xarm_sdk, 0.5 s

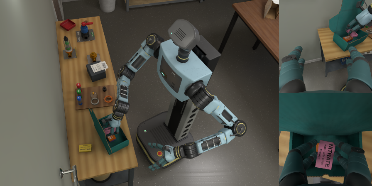R 534 20 96, 43 0 -90, 0 -100 0, 40, tips 19 -28 131, 19 28 131, -19 29 131, -19 -29 131. L 407 307 162, 77 -45 -45, -50 -87 0, 112, tips 19 66 131, 19 -66 131, -19 -66 131, -19 66 131. Base. Camera 768 670 1470, -32 -48 -82, -86 50 5
right.set_servo_cartesian([534.4, 20.0, 96.2, 179.9, -25.6, 0.0])
right.set_gripper_position(301)
right.move_thumb(18.6, -27.7, 131.2)
right.move_index(18.6, 28.1, 130.8)
right.move_middle(-18.6, 28.8, 131.4)
right.move_ring(-18.6, -28.7, 131.3)
left.set_servo_cartesian([407.4, 306.6, 161.5, 179.6, -63.3, -29.6])
left.set_gripper_position(850)
left.move_thumb(18.6, 66.1, 131.0)
left.move_index(18.6, -66.1, 131.0)
left.move_middle(-18.6, -66.0, 131.1)
left.move_ring(-18.6, 66.1, 131.0)
base.move(0.0, 0.0, 0.0)

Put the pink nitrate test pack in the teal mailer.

right.set_servo_cartesian([534.1, 19.2, 55.9, 180.0, -25.7, 0.0])
right.set_gripper_position(299)
right.move_thumb(18.6, -28.0, 131.3)
right.move_index(18.6, 27.6, 131.2)
right.move_middle(-18.6, 18.8, 128.4)
right.move_ring(-18.6, -18.7, 129.3)
left.move_index(18.6, -66.2, 131.0)
left.move_middle(-18.6, -66.2, 131.0)
left.move_ring(-18.6, 66.2, 131.0)
